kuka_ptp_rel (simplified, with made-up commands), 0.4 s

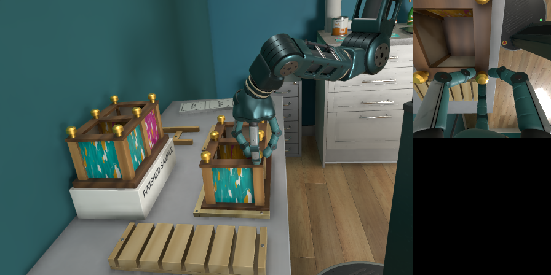R joints -101 13 95 -38 -93 -114, 73 396 156, 0 -1 -100, -89 -46 0, 29, tips 0 -23 152, 20 11 152, -19 11 152. Torso joints 833. Base. Camera -560 735 525, 86 -30 -40, -37 -92 -11

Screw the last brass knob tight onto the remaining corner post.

PTP_REL {A1 6.23, A2 -5.53, A3 7.09, A4 23.72, A5 18.70, A6 -42.75}
GRIP(21.9)
SET_thumb({thumb_x 0.0, thumb_y 6.2, thumb_z 0.0})
SET_index({index_x -3.2, index_y -2.2, index_z -0.2})
SET_middle({middle_x 4.6, middle_y -3.0, middle_z -0.3})
